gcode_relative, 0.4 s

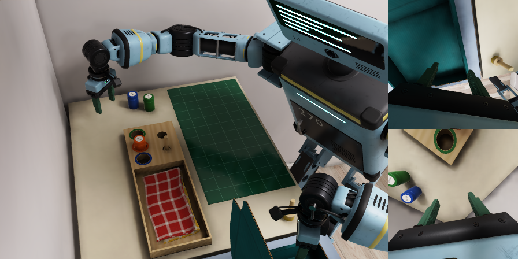R 530 -614 120, 0 0 -100, 92 38 0, 68. L 451 195 131, 1 0 -100, -81 -59 -1, 69. Base. Camera 1023 436 1066, -47 -55 -69, -76 65 1

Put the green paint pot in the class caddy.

T1 G91 G1 X0.5 Y0.0 Z0.5
M100 (base) -17.2 59.8 -7.2
